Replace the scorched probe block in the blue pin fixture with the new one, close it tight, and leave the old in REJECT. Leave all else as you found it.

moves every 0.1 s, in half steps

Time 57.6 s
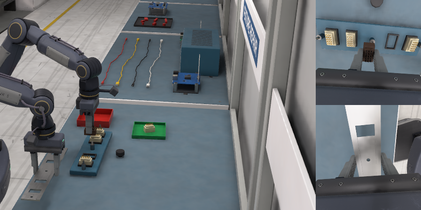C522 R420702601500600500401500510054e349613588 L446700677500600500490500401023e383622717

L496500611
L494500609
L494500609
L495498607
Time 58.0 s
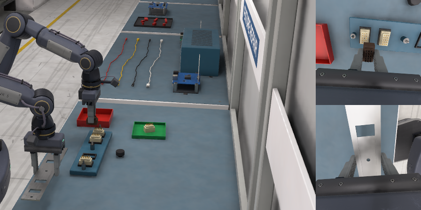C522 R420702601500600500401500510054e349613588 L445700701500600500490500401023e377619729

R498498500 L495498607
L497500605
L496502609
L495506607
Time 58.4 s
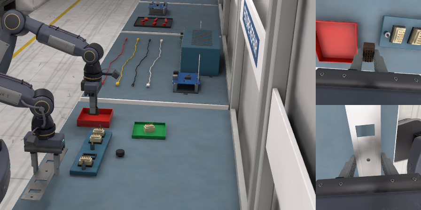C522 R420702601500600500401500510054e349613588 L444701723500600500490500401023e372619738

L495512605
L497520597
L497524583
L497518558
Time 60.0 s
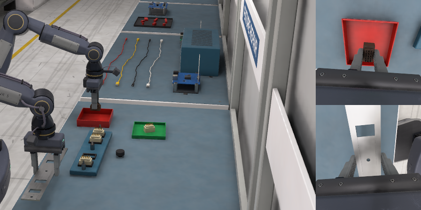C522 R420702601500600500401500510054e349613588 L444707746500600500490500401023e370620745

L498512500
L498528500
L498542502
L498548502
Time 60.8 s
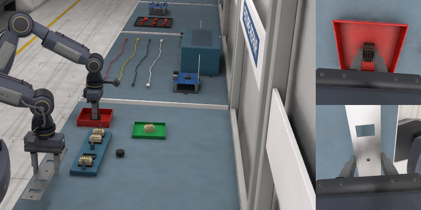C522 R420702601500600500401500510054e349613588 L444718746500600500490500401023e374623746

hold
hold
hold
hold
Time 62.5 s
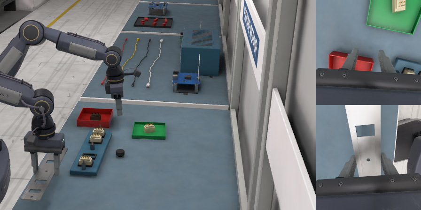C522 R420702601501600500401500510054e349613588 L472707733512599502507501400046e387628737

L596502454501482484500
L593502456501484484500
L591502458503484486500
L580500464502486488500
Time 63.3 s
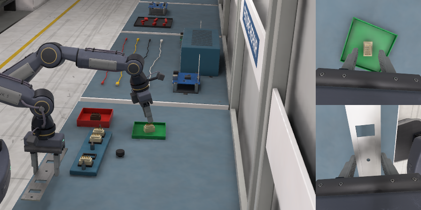C522 R420702601500600500401500510054e349613588 L499707720525597506523500403046e406645724

L498498502
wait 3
L498498502
L499498504
hold
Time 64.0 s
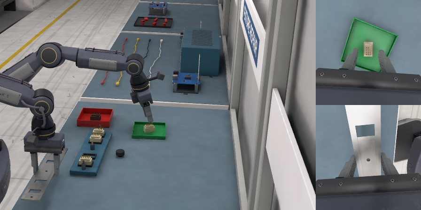C522 R420702601500600500401500510054e349613588 L499707721525597506523500403046e406645724

hold
hold
L498508500500498500500
L498520500500496500500
L500534500500492500500
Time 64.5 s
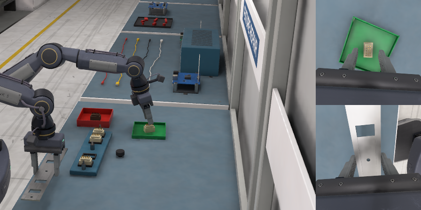C522 R420702601500600500401500510054e349613588 L499710720525597506525500403046e406645723

L500540502500492500500
L500536502500494500500
L500522502500496500500
L498512502500496500500
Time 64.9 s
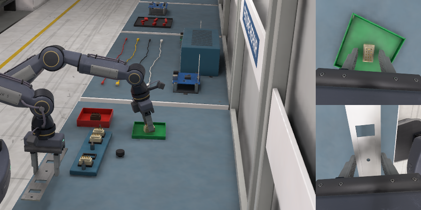C522 R420702601500600500401500510054e349613588 L499717721524597508529500404046e408648723

L498504502
hold
hold
L498498500500500500460
L498498500500500500460
L498498500500500500460
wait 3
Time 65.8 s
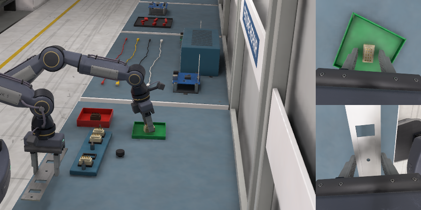C522 R420702601500600500401500510054e349613588 L499717721524597508530500405046e408648723

hold
L498500502500500498462
hold
hold
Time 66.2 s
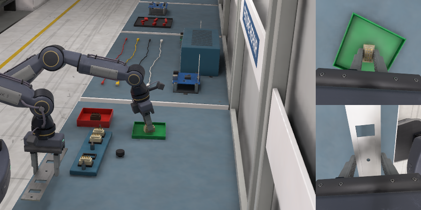C522 R420702601500600500401500510054e349613588 L499717721525596508530500405023e407647723

hold
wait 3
L498486502
L498472500
L491446492
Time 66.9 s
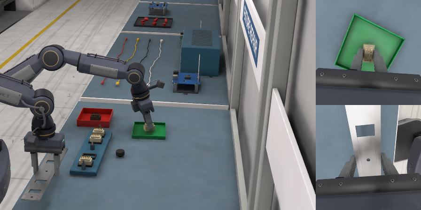C522 R420702601500600500401500510054e349613588 L499715721525597508530500405023e407647723

L481430480
L463430459
L444450437500502502500
L433464423500506500500
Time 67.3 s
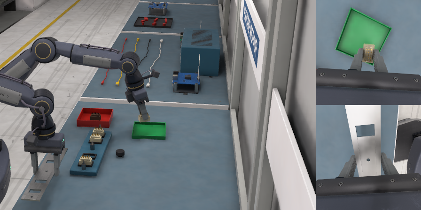C522 R420702601500600500401500510054e349613588 L492702712525597508529500404023e400638720

L429478420500512500500
L428488418500518500500
L429496420500520502500
L431500420500520502500e466472496
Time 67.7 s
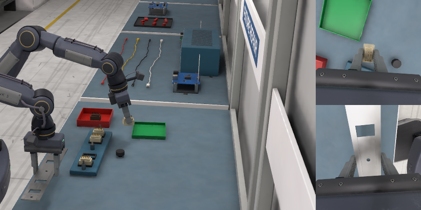C522 R420702601500600500401500510054e349613588 L478699695526596505518501402023e390627716

L432500418498522500500e469474494
L428500416500524500500
L428500418500522500500
L430502418500522502500
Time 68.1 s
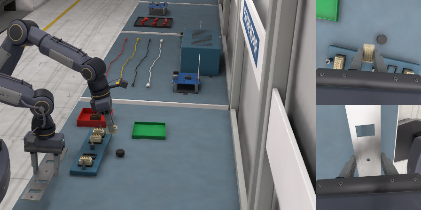C522 R420702601500600500401500510054e349612588 L463700677526596501502501400023e382621714

L431502420500522502500
L436508427500516500500
L442512437498508500500
L458512454
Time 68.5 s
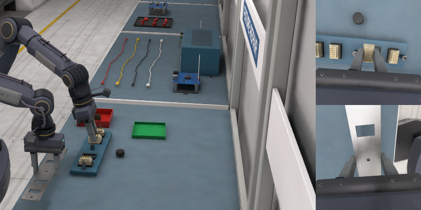C522 R420702601500600500401500510054e349612588 L450702661526597498490500400023e378619710

L474508473
L488504488500502500500
L494500499
hold
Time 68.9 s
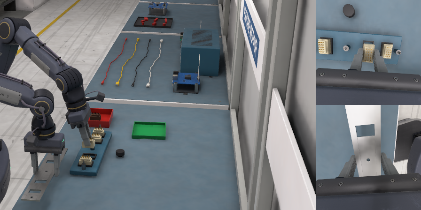C522 R420702601500600500401500510054e349612588 L446703657526597497489500401023e377619708

hold
L500512502500498500500
L500526502
L500534502
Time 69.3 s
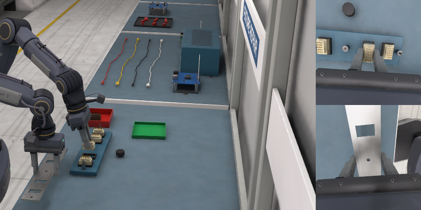C522 R420702601500600500401500510054e349612588 L447706657526597498490500401023e378619707

L498532502
L498526502
L498516502
L500510502
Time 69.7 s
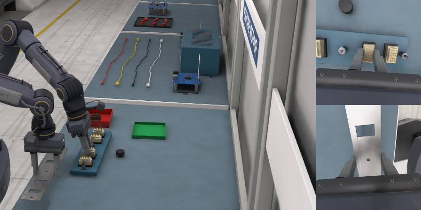C522 R420702601500600500401500510054e349612588 L447712657526597498490500401023e380620706

L499508504
L499506504
L499504504
hold
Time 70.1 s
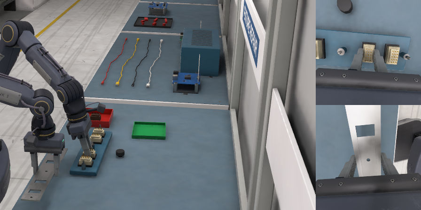C522 R420702601500600500401500510054e349612588 L447713657526597497490500401023e380621706

hold
L498500502500498500515
hold
hold
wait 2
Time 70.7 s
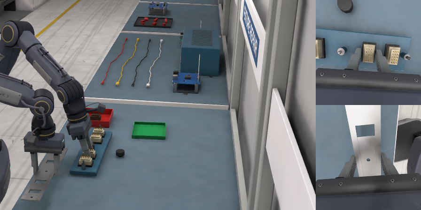C522 R420702601500600500401500510054e349612588 L447714657525597498490500400038e380621705

L500498502
L498496502
L498486502
R497498504 L498470502
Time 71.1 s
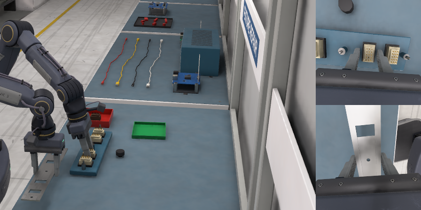C522 R420702601500600500401500510054e349612588 L447712657526597498491500400038e380621706

R502498513 L498442502
R508498526 L497420508500500500522
R516498548 L496418532500500502500
R526500572 L493428560501500506500
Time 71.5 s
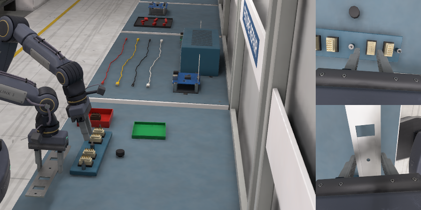C522 R423702608500600500401500510054e352613587 L446697661525597497490500400039e375618710

R533500587 L492454588501500508500
R535500596500500500500 L489482604500500510500
R535502596 L486498609502500511500
R535502596 L486500609502500511500
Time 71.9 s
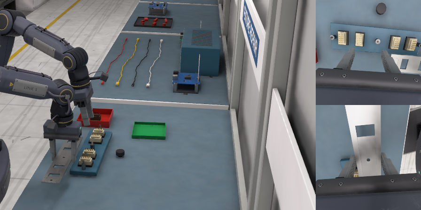C522 R431703627500600500401500510054e368615587 L444693682518598498490500400060e370615722

R535502596 L488498610502500511500
R535500598 L488498610502500511500
R535502598e583528535 L488500610502500511500
R537502598 L488500610502500511500
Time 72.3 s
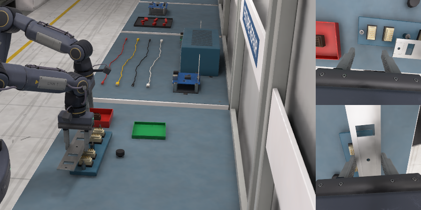C522 R439704648500600500401500510054e385620593 L442693706510600499490500400060e365614732

R536502594 L489500608500500510500
R534504592 L489498608500500510500
R528510578 L488498599502500511500
R523514565 L490498590503500509500
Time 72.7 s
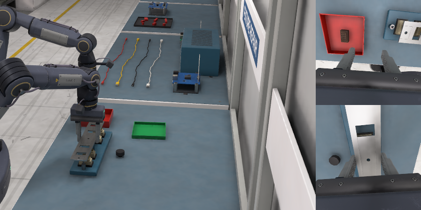C522 R446706667500600500401500510054e399626605 L440693728502600499490500401060e363615739

R516512544 L492498564
R511510528 L495498540501500504500
R504504513 L495498517
L497500504
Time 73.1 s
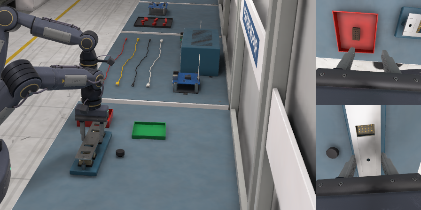C522 R448708672500600500401500510054e403629611 L439693736500600500490500401060e363616741

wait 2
R498498498
hold
R498498498 L498498498
R499498496 L499498496
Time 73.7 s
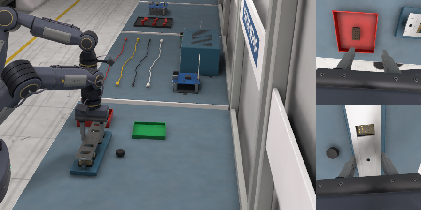C522 R448708672500600500401500510054e403629611 L439693736500600500490500401060e363616741

hold
hold
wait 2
R498500500
R496502497
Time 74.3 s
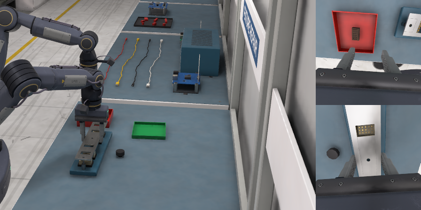C522 R448708672500600500401500510054e403629610 L439693735500600500490500401060e363616740

R496506497
R498508500
R500508500
R500508500
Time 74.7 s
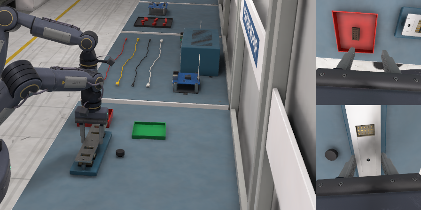C522 R448710672500600500401500510054e404630610 L439693735500600500490500401060e363616740

R500508500
R500508500
R500508500
R500510500
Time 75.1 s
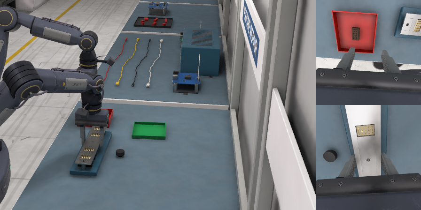C522 R448712672500600500401500510054e405630611 L439693735500600500490500401060e363616740

hold
hold
R498498500
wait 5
R500498500500500500517
hold
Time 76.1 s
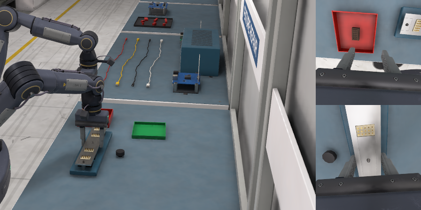C522 R448713672500600500401500510054e405630611 L439693735500600500490500401060e363616740

hold
hold
hold
hold
R498494500
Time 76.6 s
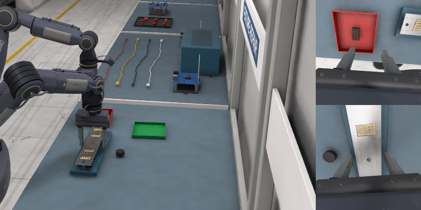C522 R448713672500600500401500510071e405630611 L439693735500600500490500401060e363616740

R498484500
R500468498500498500478
R507452497500490500500
R517454497500470500500
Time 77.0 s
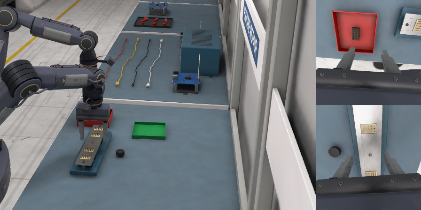C522 R449706672500600500400500505071e404629611 L439693735500600500490500401060e363616740

R531474496500442500500
R544492494500422500500
R550500493500416500500
R550500493500414500500
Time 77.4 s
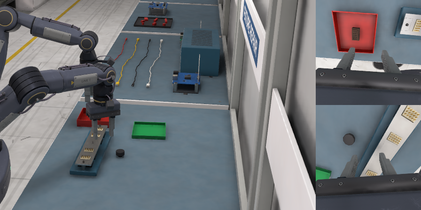C522 R459704671500600500413500451049e409634611 L439693735500600500490500401060e363616740

R548500493500416498500
R548500493500414498500
R548504493500412500500
R540514495500414500500
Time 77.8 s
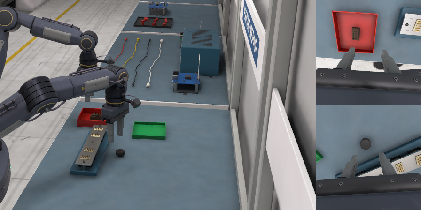C522 R470705669500600500459500409049e415642612 L439693735500600500490500401060e363616740

R527526497500416500500
R515530497500426498500e521534494
R506528499502446498500e516526491
R500520498500468500500
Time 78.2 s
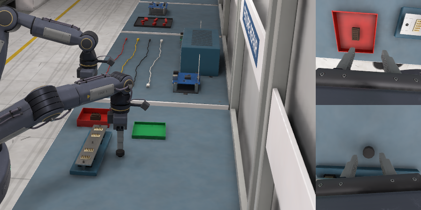C522 R473711669500600500506500400049e419648612 L439693735500600500490500401060e363616740

R498508500500486500500
hold
hold
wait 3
R496498499
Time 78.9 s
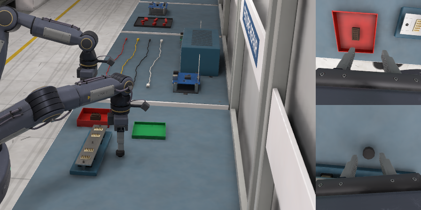C522 R473712669500600500509500400049e420649611 L439693735500600500490500401060e363616740

hold
hold
hold
R498508500
R498518500
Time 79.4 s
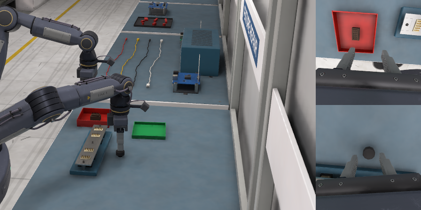C522 R472713669500600500509500400049e420649611 L439693735500600500490500401060e363616740

R498530498
R498536498
R498532498
R498520500
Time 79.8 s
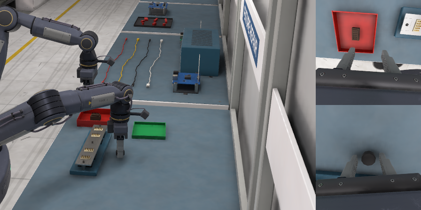C522 R473720669500600500509500400049e421651611 L439693735500600500490500401060e363616740

R498508500
R498504500
hold
hold
R498498498500500500460
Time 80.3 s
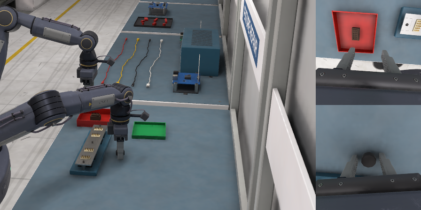C522 R473721669500600500509500400049e421651611 L439693735500600500490500401060e363616740

R498498500500500500460
R498498500500500500460
R498498500500500500460
hold
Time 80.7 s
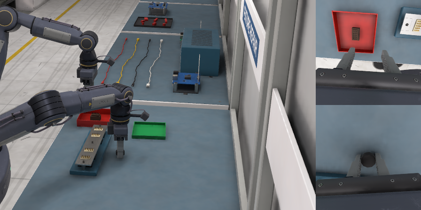C522 R473721669500600500509500400030e421652611 L439693735500600500490500401060e363616740

hold
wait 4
R498484500
R498468500
R496440499
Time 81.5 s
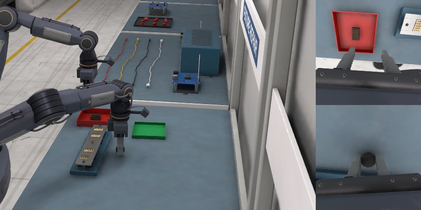C522 R473716669500600500509500400030e421650611 L439693735500600500490500401060e363616740

R486422501
R452434506
R417464507
R401486508e468462466
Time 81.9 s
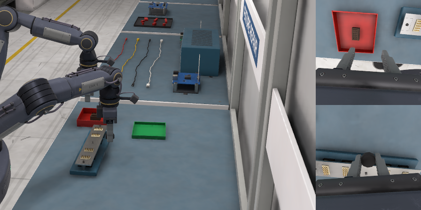C522 R461705670500600500509500400030e415642609 L439693735500600500490500401060e363616740

R407500509
R430504507
R455504504
R477500502
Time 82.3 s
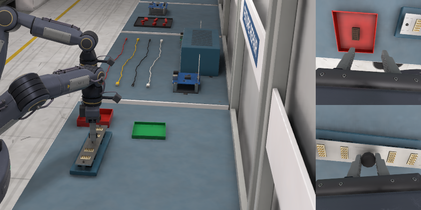C522 R448706672500600500509500400030e410637604 L439693735500600500490500401060e363616740

hold
hold
hold
R500506498
R500512498
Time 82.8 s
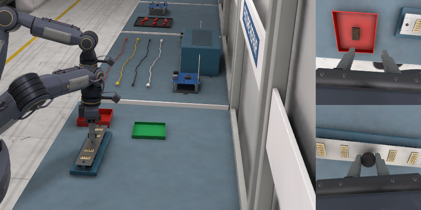C522 R448706672500600500509500400030e410637604 L439693735500600500490500401060e363616740

R500516498
R498512500500500498500
R498508500
hold
